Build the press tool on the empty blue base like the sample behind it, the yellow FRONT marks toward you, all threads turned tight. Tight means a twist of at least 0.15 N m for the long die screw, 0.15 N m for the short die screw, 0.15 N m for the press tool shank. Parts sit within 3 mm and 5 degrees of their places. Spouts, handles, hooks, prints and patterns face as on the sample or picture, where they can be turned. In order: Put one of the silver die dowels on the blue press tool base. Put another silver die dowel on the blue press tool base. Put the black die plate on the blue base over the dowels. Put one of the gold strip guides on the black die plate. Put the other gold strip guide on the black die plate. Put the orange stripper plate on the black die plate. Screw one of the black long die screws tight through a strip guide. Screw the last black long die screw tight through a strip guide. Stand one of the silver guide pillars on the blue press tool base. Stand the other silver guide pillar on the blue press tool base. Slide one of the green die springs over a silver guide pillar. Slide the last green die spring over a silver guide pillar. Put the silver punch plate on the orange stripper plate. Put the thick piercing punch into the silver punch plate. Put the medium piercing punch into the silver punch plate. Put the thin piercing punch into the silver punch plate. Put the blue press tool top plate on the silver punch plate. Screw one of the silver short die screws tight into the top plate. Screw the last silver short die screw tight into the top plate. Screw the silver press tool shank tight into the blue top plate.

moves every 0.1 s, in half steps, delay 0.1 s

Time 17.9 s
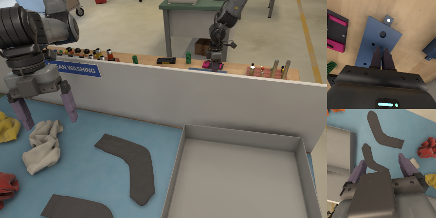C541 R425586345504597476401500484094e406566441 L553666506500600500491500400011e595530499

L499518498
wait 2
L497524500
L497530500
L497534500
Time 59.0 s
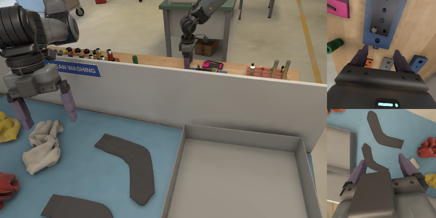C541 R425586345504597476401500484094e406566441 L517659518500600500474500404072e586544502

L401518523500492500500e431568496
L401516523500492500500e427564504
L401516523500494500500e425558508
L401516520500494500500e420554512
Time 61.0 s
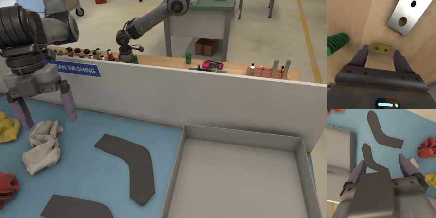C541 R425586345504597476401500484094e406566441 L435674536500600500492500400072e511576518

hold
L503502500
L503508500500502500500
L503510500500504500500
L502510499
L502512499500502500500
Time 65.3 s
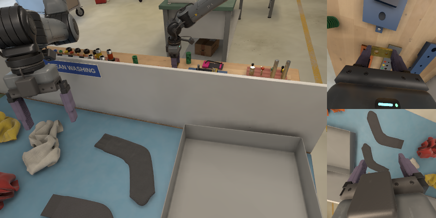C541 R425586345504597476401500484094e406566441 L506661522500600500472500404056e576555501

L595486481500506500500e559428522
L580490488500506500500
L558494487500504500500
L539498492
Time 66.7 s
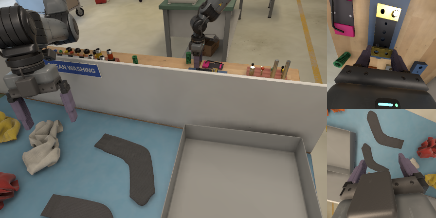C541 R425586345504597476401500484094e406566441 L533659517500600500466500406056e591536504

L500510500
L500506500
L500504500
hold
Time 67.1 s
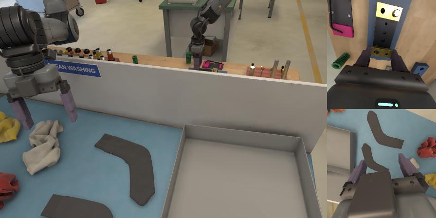C541 R425586345504597476401500484094e406566441 L533661517500600500466500406056e590538504

hold
L500512500
L500522500
L500528500
L500528500
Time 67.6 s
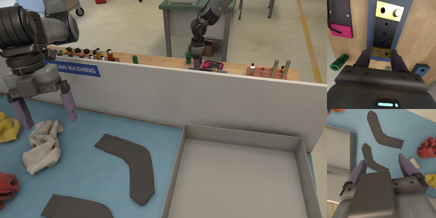C541 R425586345504597476401500484094e406566441 L533663517500600500466500406056e590539504

L500524500
L500520500
L500514500
L500510500
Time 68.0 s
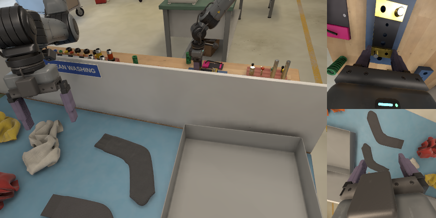C541 R425586345504597476401500484094e406566441 L533667517500600500466500406056e588542503

hold
hold
L500502500500500500500
L500500500500500500510
L500500500500500500508
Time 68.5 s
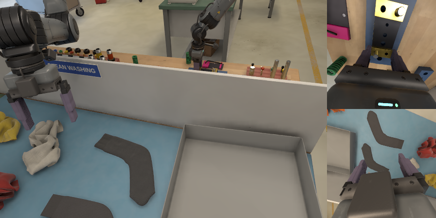C541 R425586345504597476401500484094e406566441 L533667517500600500466500406056e587542503

hold
hold
hold
hold
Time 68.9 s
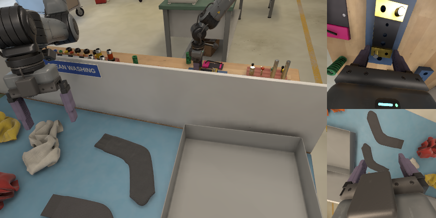C541 R425586345504597476401500484094e406566441 L533667517500600500466500406064e587542503

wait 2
L500486500
L494474505
L468476518
L436486532500502500508e477534500
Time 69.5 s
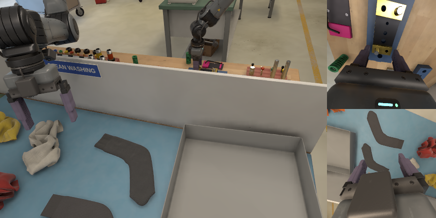C541 R425586345504597476401500484094e406566441 L532664518500600500466500406064e589541504

L412502544e456556499
L408514548500504500500
L406520552
L406524549500504500500
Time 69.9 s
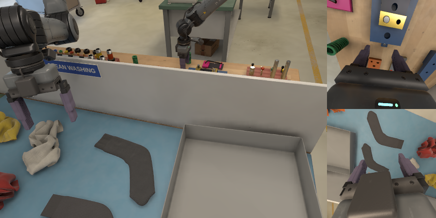C541 R425586345504597476401500484094e406566441 L513665528500600500464500407066e580551504

L408524548
L412524547500502500500
L429520539500502500500
L446518528500502500500
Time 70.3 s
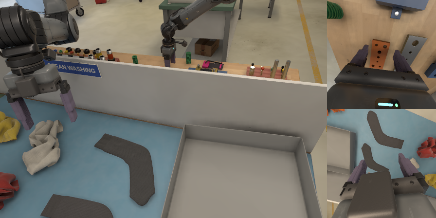C541 R425586345504597476401500484094e406566441 L493670538500600500462500407072e563565509

L465514517
L479512512
L489508506
L497506502
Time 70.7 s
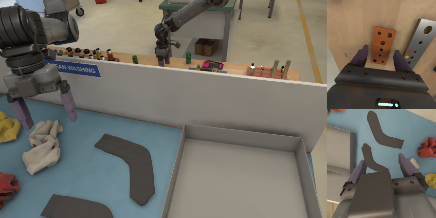C541 R425586345504597476401500484094e406566441 L486673542500600500462500408072e554569512

hold
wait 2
L500502500
L500506500
L500510500
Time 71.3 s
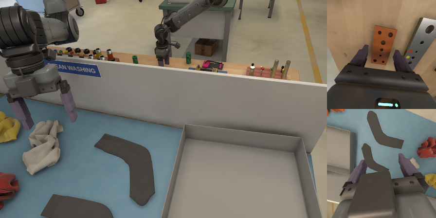C541 R425586345504597476401500484094e406566441 L486674542500600500462500408072e553569512

L502512499500502500500
L502512499
L500510500
L500510500
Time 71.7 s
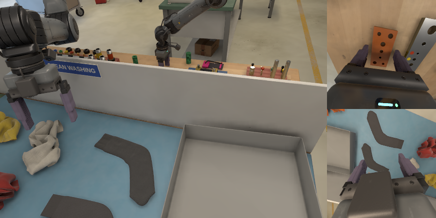C541 R425586345504597476401500484094e406566441 L486676542500600500461500408072e552570513

L500510500
L500508500
L501506502
hold
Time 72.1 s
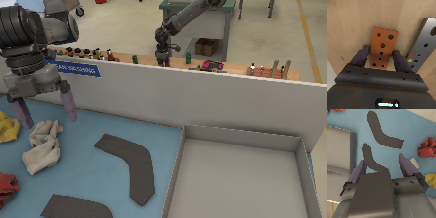C541 R425586345504597476401500484094e406566441 L486678542500600500461500408072e551570513

L500500500
L499500498500500500460
L500500500500500500460
L500500500500500500460
hold
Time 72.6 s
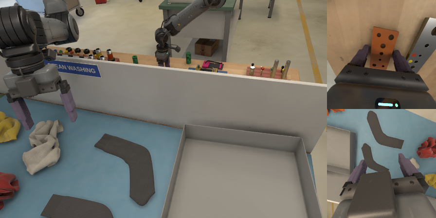C541 R425586345504597476401500484094e406566441 L486679542500600500461500408071e551570513

L500500500500500500460
L500500500500500500490
L500500500500500500490
L500500500500500500490
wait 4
L502488499500498500500
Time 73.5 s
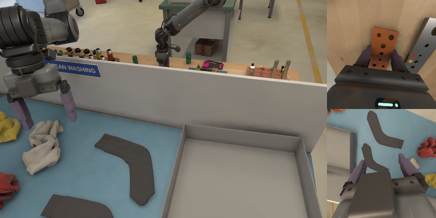C541 R425586345504597476401500484094e406566441 L486679542500600500461500408056e551570513

L506476498500492500500
L518464494500472500500e532486498
L528456488500452500500
L541458481500434500500
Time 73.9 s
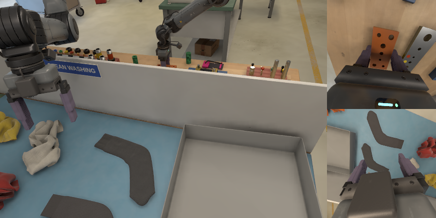C541 R425586345504597476401500484094e406566441 L489673540500600500475500403056e555568513

L548462477500422500500
L553470476500418500500
L551474475500418500500
L551476475499418498500e545458525
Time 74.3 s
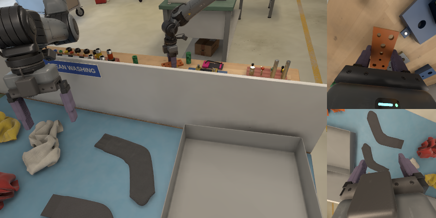C541 R425586345504597476401500484094e406566441 L499666535500600501534501406056e567560520

L551476475499418498500e542458518
L551476475498418501500
L551476475500418500500
L551478475500418500500
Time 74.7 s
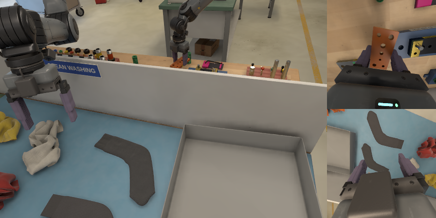C541 R425586345504597476401500484094e406566441 L511661530500600500583500444056e577550525

L551478475500418500500
L554478475500418500500
L551478475500418500500
L551478475500418500500e529458492
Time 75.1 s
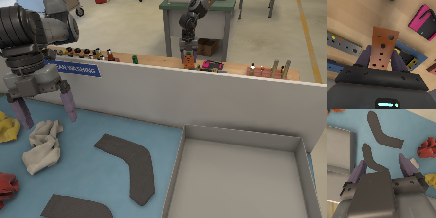C541 R425586345504597476401500484094e406566441 L522657524500600500600500504056e584539528

L551478475499418498500
L553480473499418498500
L551486475500418500500
L549494474500420500500
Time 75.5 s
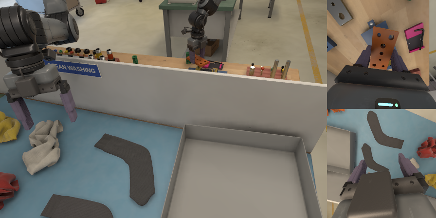C541 R425586345504597476401500484094e406566441 L533653518500600500579500562056e590530527

L545500477500428500500
L536508484500444500500
L524516489500462500500
L512518496500480500500
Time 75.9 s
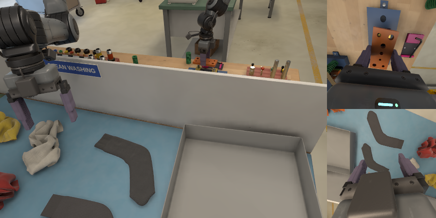C541 R425586345504597476401500484094e406566441 L542655514500600500540500591056e593525526

L505514496500490500500
L503506500
L502502499
hold
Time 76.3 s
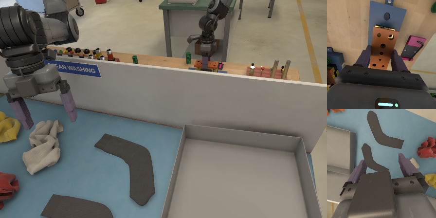C541 R425586345504597476401500484094e406566441 L543658513500600500534500594056e592527526

hold
hold
L501502502
L501506502
L500508500
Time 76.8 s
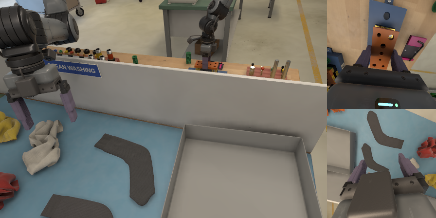C541 R425586345504597476401500484094e406566441 L544659513500600500534500594056e592528526

L499506498
L500504500
hold
hold
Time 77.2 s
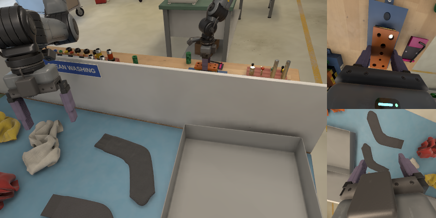C541 R425586345504597476401500484094e406566441 L543661513500600500534500594056e591529526

L500498500
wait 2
L500504500
L502510499
L502510499
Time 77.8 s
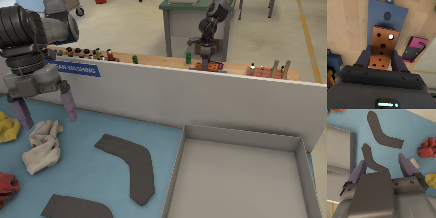C541 R425586345504597476401500484094e406566441 L543661513500600500534500594056e591530527

L503512500
hold
L501506502
hold
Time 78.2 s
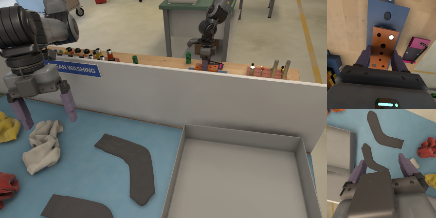C541 R425586345504597476401500484094e406566441 L543663513500600500534500594056e590531527

hold
hold
R500498500 L500496500500500500500
hold
hold
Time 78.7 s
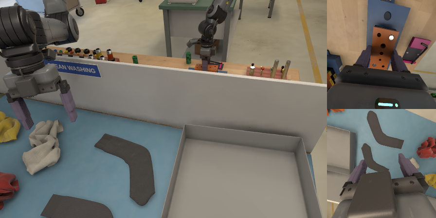C541 R425586345504597476401500484094e406566441 L543663513500600499534500594056e590532527

hold
L500500500500500500510
L500500500500500500508
hold
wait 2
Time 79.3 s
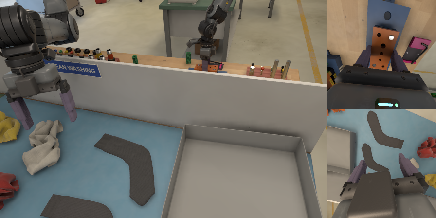C541 R425586345504597476401500484094e406566441 L543663513501600499534500594062e589532527

hold
L506500498
L516500495501500502500
L528502490
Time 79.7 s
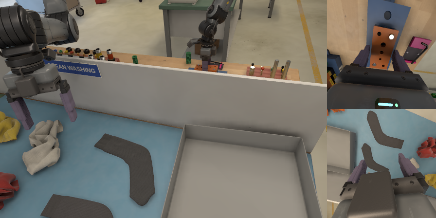C541 R425586345504597476401500484094e406566441 L544663513500600500534500594064e590531527

L539500485
L537498486
L531498491
L519498495
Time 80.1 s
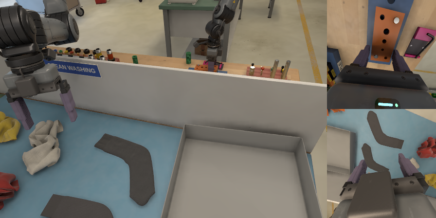C541 R425586345504597476401500484094e406566441 L552663510500600500534500594064e592529525

L509500495
L503500498
hold
L500500500500500500460
L500500500500500500460
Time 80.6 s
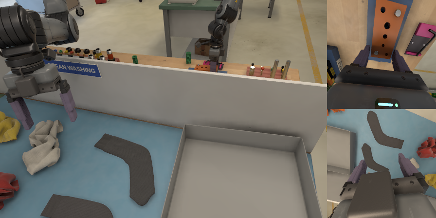C541 R425586345504597476401500484094e406566441 L554663510500600500534500594064e593527524

L500500500500500500460
L500500500500500500460
L500500500500500500490
L500500500500500500490
L500500500500500500490
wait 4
L503506500
L503510500501498502500
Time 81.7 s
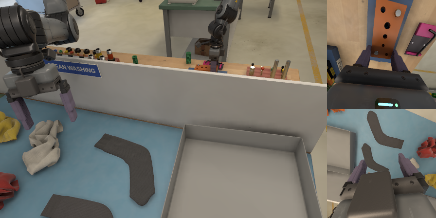C541 R425586345504597476401500484094e406566441 L554663510500600500534500594056e593527524

L503516500502498503500
L502518499502500503500
R500500500 L500514500501500502500
L500512500501500502500
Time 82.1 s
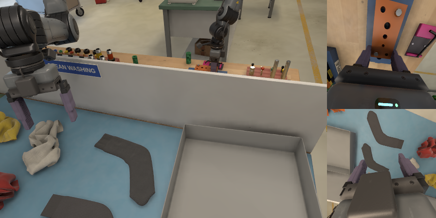C541 R425586345504597476401500484094e406566441 L554665510497600501534500594056e592528524

hold
hold
L500506500
L500500500500500500510
L500498500500500500508
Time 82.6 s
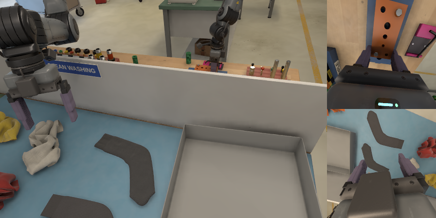C541 R425586345504597476401500484094e406566441 L554665510496600501534500594056e592529524

hold
hold
hold
R500500500
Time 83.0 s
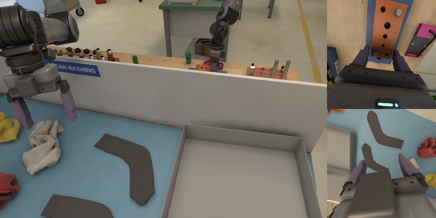C541 R425586345504597476401500484094e406566441 L554665510497600501534500594064e592528524

hold
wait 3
L500488500
L503476500
L521466504500504500500
